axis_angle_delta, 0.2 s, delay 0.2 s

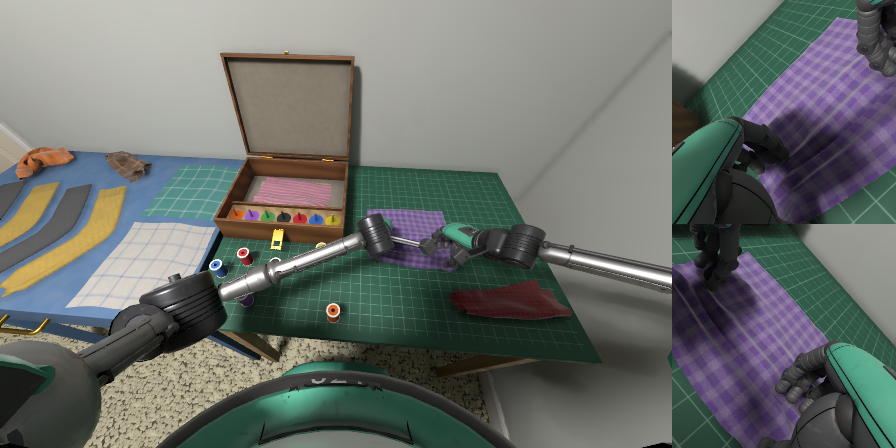R 422 -289 15, 1 2 -100, 97 24 1, 42, tips 14 16 125, 21 74 126, 4 71 126, -13 66 122, -27 69 109. L 440 -119 17, -1 -1 -100, -96 29 0, 66, tips 15 -8 125, 21 -87 126, 4 -92 125, -13 -86 122, -28 -90 109. Base. Head 0 48. Camera 108 0 549, 61 0 -79, 0 -100 0

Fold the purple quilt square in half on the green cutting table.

right position: -0.1 -0.1 -0.2; rotation: 0.51 0.63 -0.58 0.2; gripper: 3.7; thumb: 0.1 0.3 0.0; index: 0.0 0.0 0.0; middle: 0.0 -0.2 0.0; ring: 0.0 -0.1 0.0; little: 0.0 0.0 0.0
left position: 0.8 -0.3 0.7; rotation: 1.00 -0.09 0.00 0.5; gripper: 6.0; thumb: 0.0 -0.2 0.0; index: 0.0 0.4 0.0; middle: 0.0 0.7 0.0; ring: 0.0 0.2 0.0; little: 0.0 0.4 0.0
base: 0.0 0.0 0.0
